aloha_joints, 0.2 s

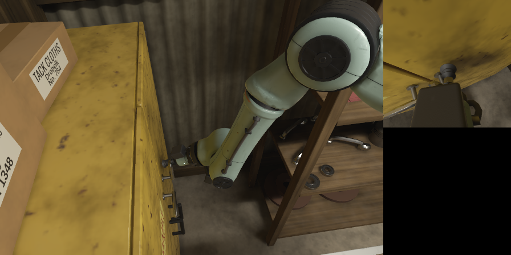R joints -46 67 7 98 -28 -45 1, 702 500 842, 22 84 -50, 97 -26 0, 40. Camera 239 450 1467, 69 -6 -72, -13 -99 -4
[-0.798, 1.176, 0.121, 1.717, -0.496, -0.780, 0.026, 1.00]

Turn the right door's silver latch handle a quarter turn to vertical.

[-0.770, 1.141, 0.116, 1.771, -0.512, -0.796, 0.023, 1.00]
